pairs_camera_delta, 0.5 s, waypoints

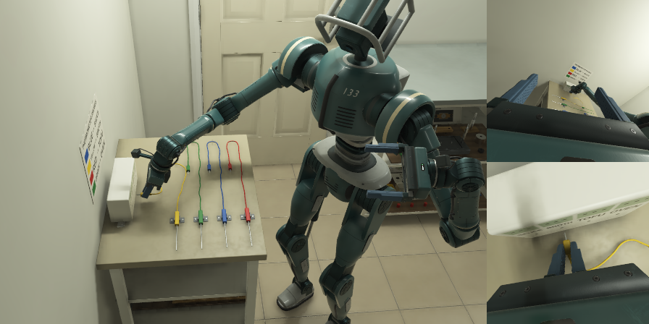R -329 103 1599, -45 71 54, -8 -63 77, 12. L 290 20 1072, -99 -4 12, 10 -85 52, 110. Base. Camera 1144, 3 -78 -63

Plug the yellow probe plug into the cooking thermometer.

R: position x=-11 y=+1 z=-3 rotation rx=-0.1 ry=-0.2 rz=-1.1 grip=-12 | L: position x=+0 y=+0 z=+0 | base forward=+0 left=+0 turn_left=+0.0
